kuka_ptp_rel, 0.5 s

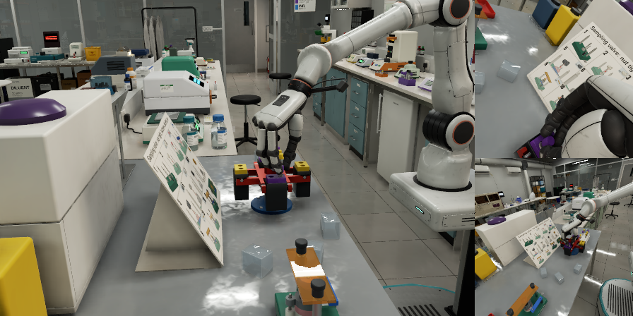R joints -9 3 110 14 38 -44, 618 158 1004, 1 2 -100, 88 47 2, 8, tips 21 50 176, 34 81 178, 9 76 178, -14 61 79, -31 59 72. Torso joints 449. Base. Camera 839 1198 1374, -10 -94 -31, -99 11 -2

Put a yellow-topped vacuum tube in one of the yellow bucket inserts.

GRIP(17.9)
SET_thumb({thumb_x 0.1, thumb_y -3.8, thumb_z 0.3})
SET_index({index_x 0.4, index_y 5.9, index_z 0.3})
SET_middle({middle_x 0.0, middle_y 7.9, middle_z -0.2})
SET_ring({ring_x 0.4, ring_y -5.1, ring_z 5.3})
SET_little({little_x -0.5, little_y -0.9, little_z 4.9})
